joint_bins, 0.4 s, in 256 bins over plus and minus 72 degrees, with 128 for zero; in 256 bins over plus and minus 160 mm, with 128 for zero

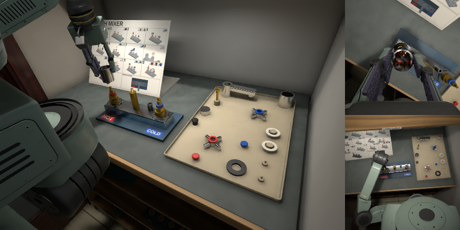R joints -109 108 54 120 67 103 121, 507 260 183, 19 15 -97, 64 -77 0, 40. Torso joints 582. Base. Camera 190 -288 403, 61 53 -59, 61 -79 -9

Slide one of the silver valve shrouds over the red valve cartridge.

127 127 129 129 129 127 128 72 128 128 128 128
